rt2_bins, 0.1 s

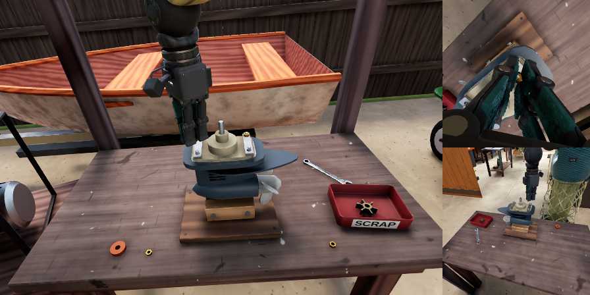R 657 -168 290, 0 0 -100, 70 72 0, 8. Base. Camera 236 -330 553, 80 20 -56, 20 -98 -7

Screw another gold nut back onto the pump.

0 128 128 125 128 128 128 255 128 128 128
